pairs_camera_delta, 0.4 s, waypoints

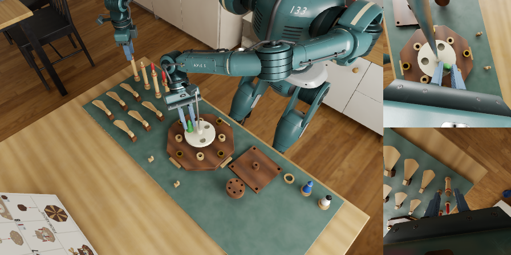R -238 -287 1097, 5 61 79, 2 -79 61, 34. L -8 -12 935, 23 89 39, -94 31 -15, 19. Base. Camera 833, -5 -61 -79

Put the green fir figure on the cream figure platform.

L: position x=+0 y=+0 z=+0 grip=+14
